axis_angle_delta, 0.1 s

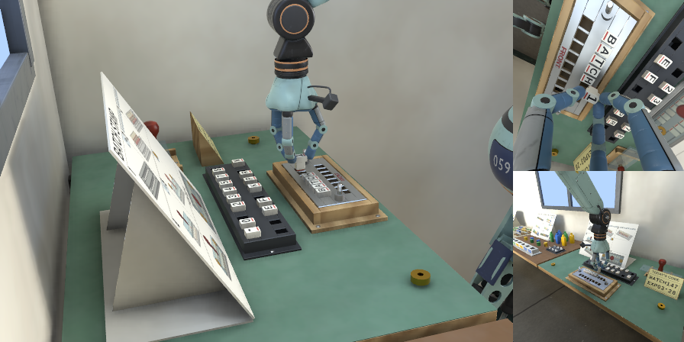R 503 -80 906, 1 0 -100, 100 -7 1, 18, tips 0 -31 148, 9 5 147, -9 5 147. Base. Camera 880 904 1307, -27 -88 -38, -95 32 -5

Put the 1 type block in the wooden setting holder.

position: -1.3 -0.9 -0.5; rotation: -0.29 0.96 -0.07 0.4; gripper: 0.4; thumb: 0.0 0.5 -0.1; index: -0.2 -0.3 -0.1; middle: 0.1 -0.3 -0.1
